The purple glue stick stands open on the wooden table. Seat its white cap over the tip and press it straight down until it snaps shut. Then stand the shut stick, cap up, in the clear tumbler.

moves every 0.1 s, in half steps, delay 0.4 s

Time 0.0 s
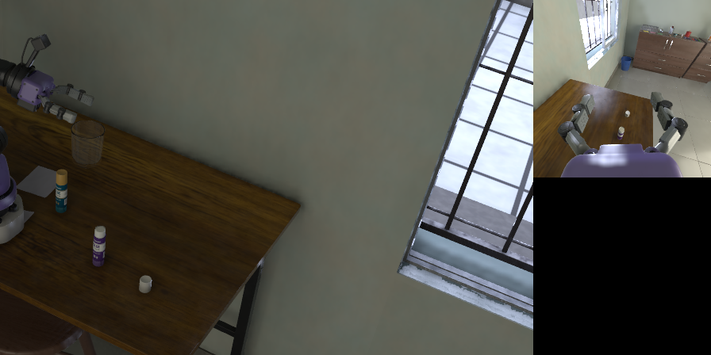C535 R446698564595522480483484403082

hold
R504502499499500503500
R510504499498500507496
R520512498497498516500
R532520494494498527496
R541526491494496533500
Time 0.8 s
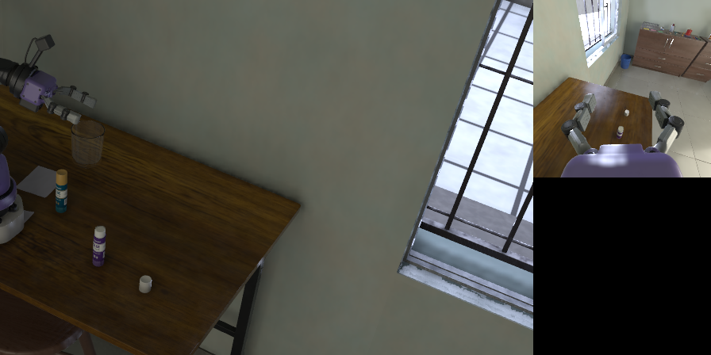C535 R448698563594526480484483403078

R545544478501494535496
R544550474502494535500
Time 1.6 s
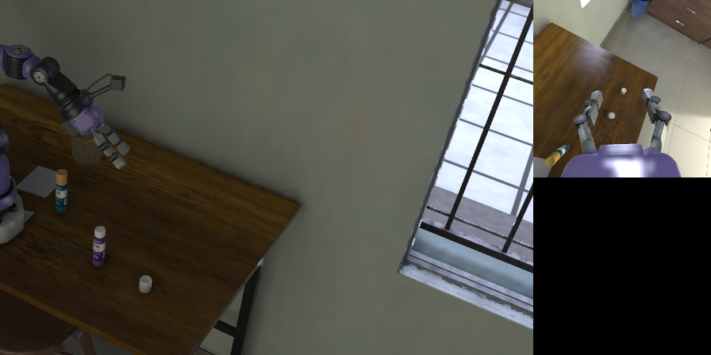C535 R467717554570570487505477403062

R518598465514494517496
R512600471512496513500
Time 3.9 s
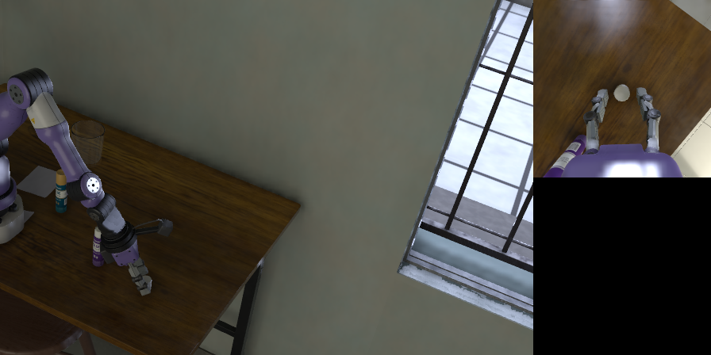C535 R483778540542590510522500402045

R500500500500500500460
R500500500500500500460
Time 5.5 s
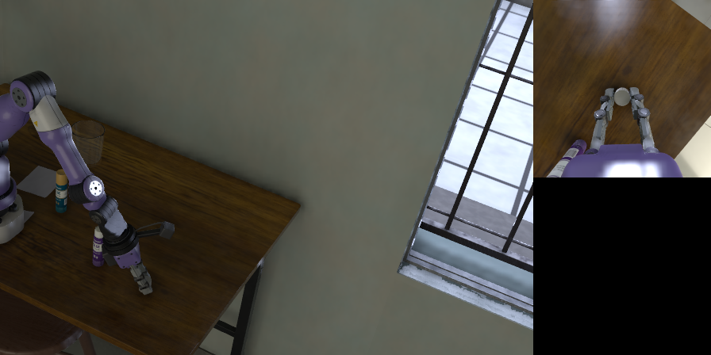C535 R484779540543590509522500402023

R456422541
R448426550
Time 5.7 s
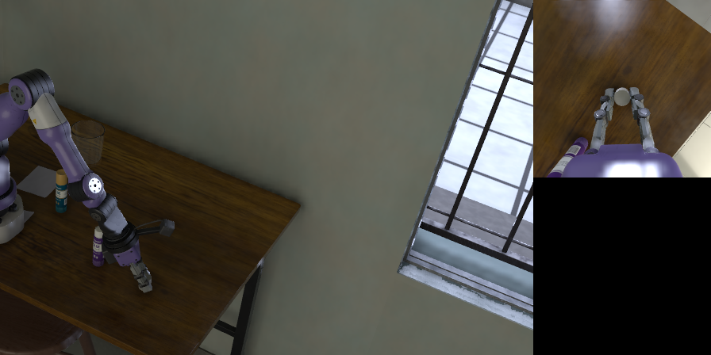C535 R484777540543590509521500402023

R452440546
R459456538
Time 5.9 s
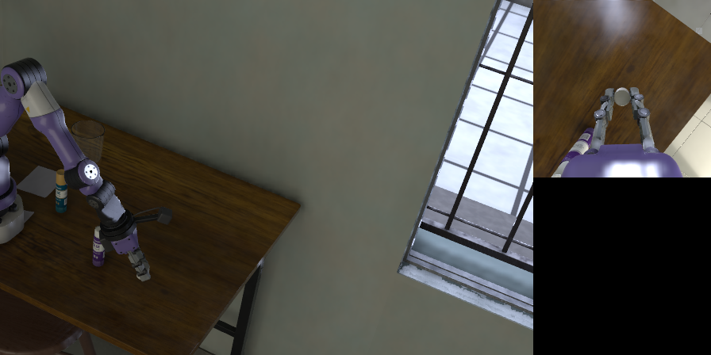C535 R481770542543590509521500402023

R474474525
R488488514
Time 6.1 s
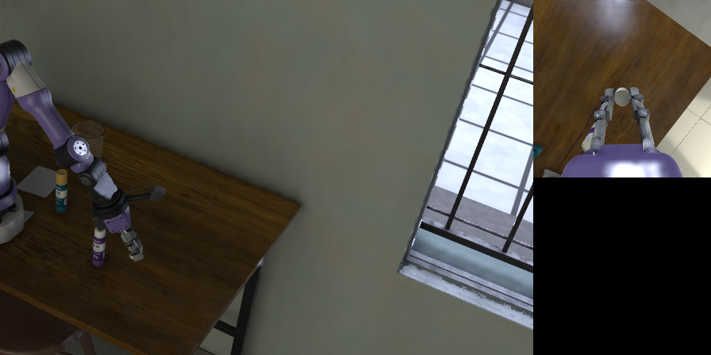C535 R476761547543590509521499402023

R494496508
R497498503
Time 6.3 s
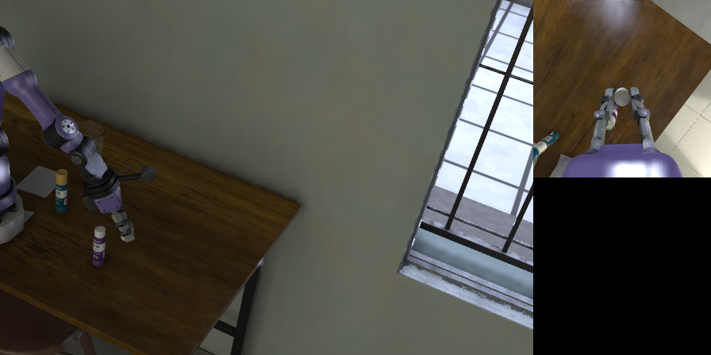C535 R471755552543590509521499402023

hold
hold
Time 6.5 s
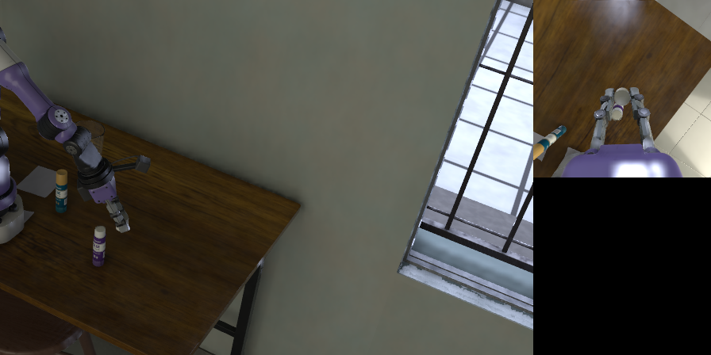C535 R468752554543590509521500402023

R487500500499502503500
R475500499499502504500
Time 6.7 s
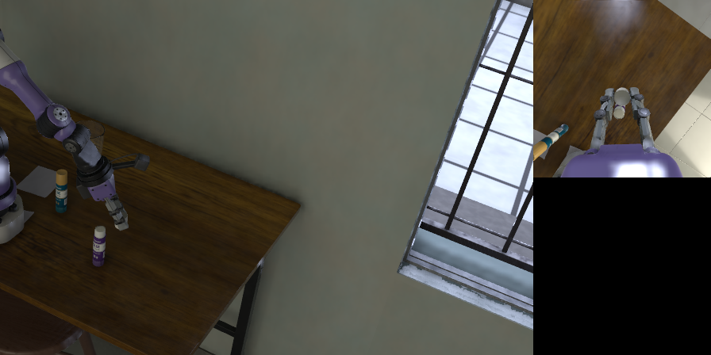C535 R468752555543590509522500402023

R466502500499500504500
R465504501500498506500
R471504501500500506500
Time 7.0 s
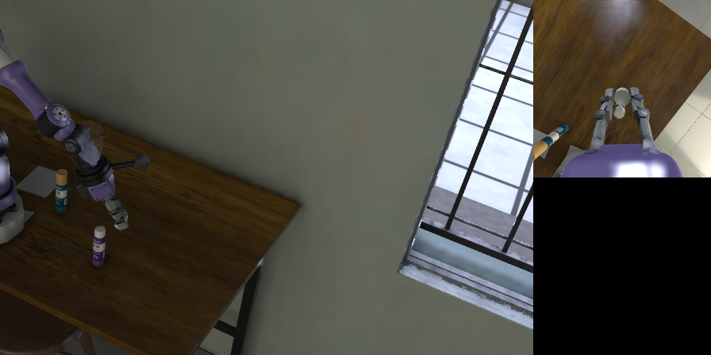C535 R468752555543590509522500402023

R481504500499500504500
R489506499499500503500
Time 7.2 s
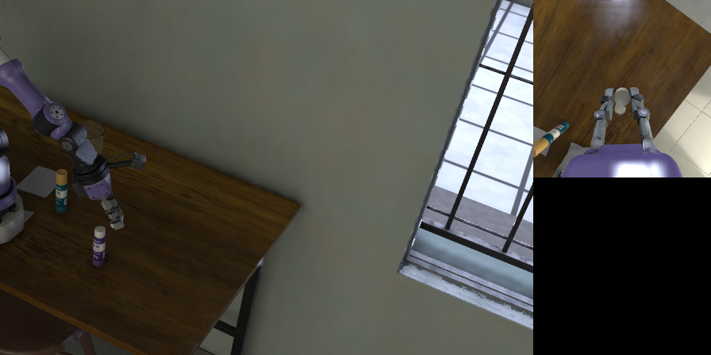C535 R465752555542591509521500402023

R496508499
R498508501
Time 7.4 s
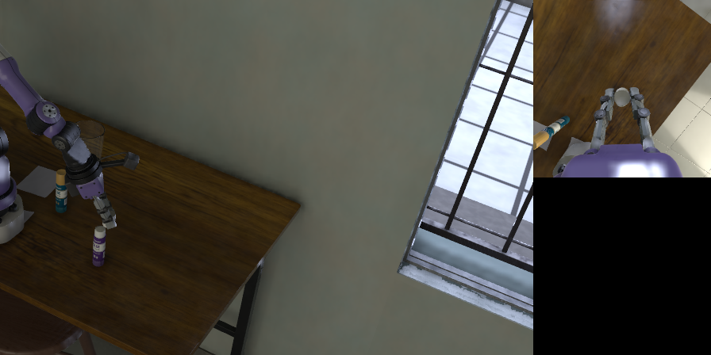C535 R461752555540591509521500402023

R500508500
R500508500
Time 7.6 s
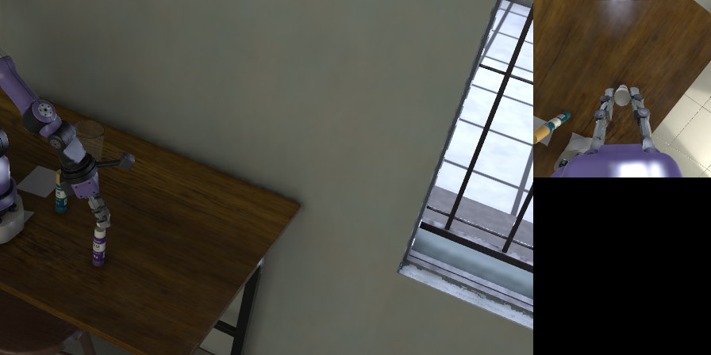C535 R459753555538592509521500402023

R500510500
R500510500
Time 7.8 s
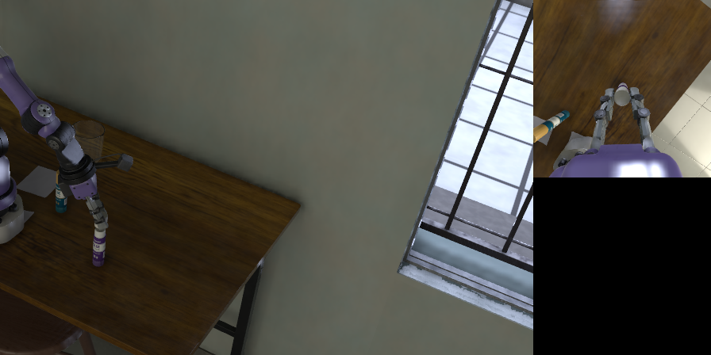C535 R458753555538592508521500402023

R500510500
hold
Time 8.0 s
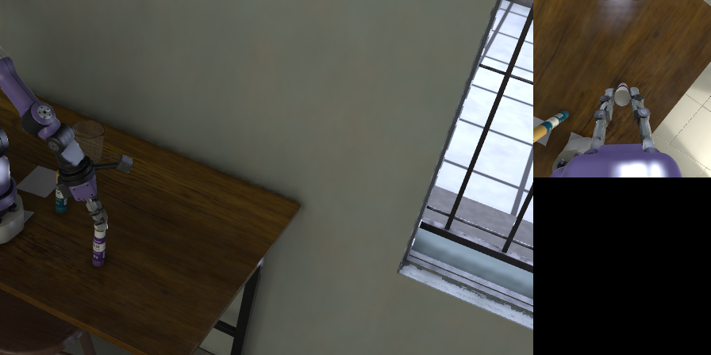C535 R458754555538592508521500402023

hold
hold
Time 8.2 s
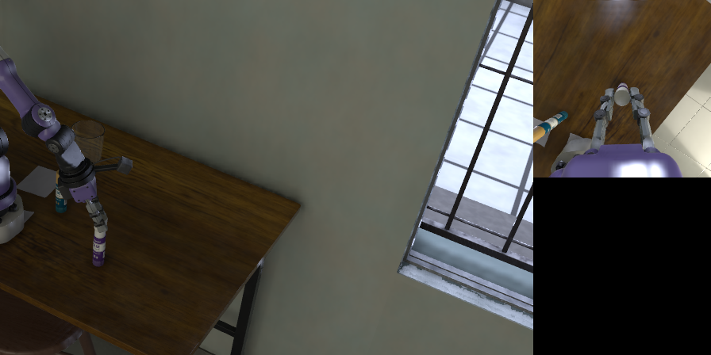C535 R458755555538592508521500402023

R499508498500500494500
R497514499503500489500
